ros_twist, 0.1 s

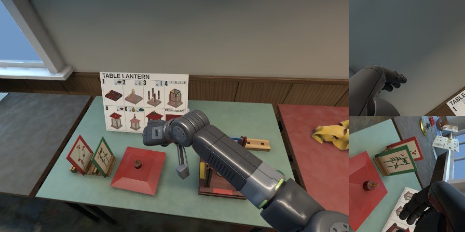R 455 -293 232, 47 -10 -88, 18 98 -1, 15, tips 15 32 124, 21 62 126, 4 62 125, -12 63 122, -28 65 109. L 549 63 585, 47 -17 -87, -81 30 -50, 96, tips 15 12 123, 21 -106 124, 4 -106 125, -13 -107 122, -28 -104 102. Base. Camera 101 -330 750, 66 -4 -75, -13 -99 -6

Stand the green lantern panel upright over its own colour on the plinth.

right_twist: {linear: {x: 0.055, y: 0.238, z: -0.002}, angular: {x: 0.01, y: -0.02, z: -0.07}}
right_gripper: {position: 0.015}
right_thumb: {thumb_x: 0.000, thumb_y: 0.000, thumb_z: 0.000}
right_index: {index_x: 0.000, index_y: 0.000, index_z: 0.000}
right_middle: {middle_x: 0.000, middle_y: 0.000, middle_z: 0.000}
right_ring: {ring_x: 0.000, ring_y: 0.000, ring_z: 0.000}
right_little: {little_x: 0.000, little_y: 0.000, little_z: 0.000}
left_twist: {linear: {x: 0.000, y: 0.000, z: 0.000}, angular: {x: 0.00, y: 0.00, z: 0.00}}
left_gripper: {position: 0.096}
left_thumb: {thumb_x: 0.000, thumb_y: 0.000, thumb_z: 0.000}
left_index: {index_x: 0.000, index_y: 0.000, index_z: 0.000}
left_middle: {middle_x: 0.000, middle_y: 0.000, middle_z: 0.000}
left_ring: {ring_x: 0.000, ring_y: 0.000, ring_z: 0.000}
left_little: {little_x: 0.000, little_y: 0.000, little_z: 0.000}
cmd_vel: {linear: {x: 0.000, y: 0.000}, angular: {z: 0.00}}
